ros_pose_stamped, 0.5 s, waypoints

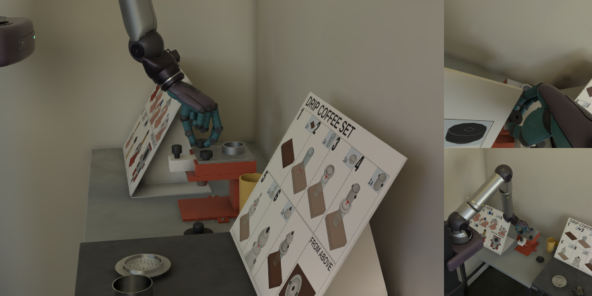R 530 -63 110, 0 1 -100, 95 -32 -1, 19, tips 16 30 124, 24 64 125, 6 64 125, -10 43 56, -22 42 51. Base. Camera 475 -1520 509, 7 96 -28, 100 -7 -1
pose: {position: {x: 0.5305, y: -0.0628, z: 0.1100}, orientation: {x: -0.813, y: -0.582, z: -0.002, w: 0.005}}
gripper: {position: 0.0193}
thumb: {thumb_x: 0.0161, thumb_y: 0.0296, thumb_z: 0.1237}
index: {index_x: 0.0237, index_y: 0.0639, index_z: 0.1249}
middle: {middle_x: 0.0056, middle_y: 0.0640, middle_z: 0.1248}
ring: {ring_x: -0.0100, ring_y: 0.0429, ring_z: 0.0559}
little: {little_x: -0.0217, little_y: 0.0419, little_z: 0.0509}
base: {forward: 0.0000, left: 0.0000, turn_left: 0.000}

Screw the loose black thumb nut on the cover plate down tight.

pose: {position: {x: 0.5308, y: -0.0618, z: 0.1112}, orientation: {x: -0.845, y: -0.535, z: -0.001, w: 0.000}}
gripper: {position: 0.0049}
thumb: {thumb_x: 0.0179, thumb_y: 0.0419, thumb_z: 0.1203}
index: {index_x: 0.0229, index_y: 0.0584, index_z: 0.1233}
middle: {middle_x: 0.0056, middle_y: 0.0565, middle_z: 0.1224}
ring: {ring_x: -0.0103, ring_y: 0.0426, ring_z: 0.0559}
little: {little_x: -0.0211, little_y: 0.0410, little_z: 0.0516}
base: {forward: 0.0001, left: -0.0002, turn_left: -0.001}
